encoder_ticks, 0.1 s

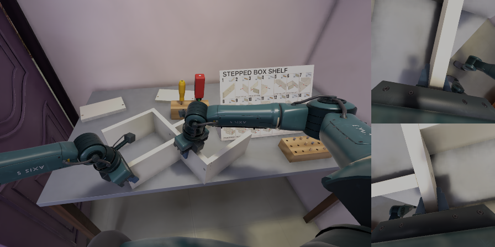R joints 66 45 -85 101 -116 74 42, 477 -190 66, 17 5 -99, 27 -96 0, 18. L joints 80 25 -107 92 -99 50 -3, 463 16 55, 9 -32 -94, -96 -28 0, 18. Torso joints 402. Base. Head -22 42. Camera 107 -31 576, 69 -28 -67, -37 -93 0
2797,2563,1079,3195,731,2886,2524,18,2959,2327,828,3099,916,2617,2012,18,402,0,0,2048,1799,2526

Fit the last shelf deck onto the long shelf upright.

2799,2561,1075,3200,716,2895,2541,0,2964,2314,823,3090,920,2640,2022,0,402,0,0,2048,1799,2526
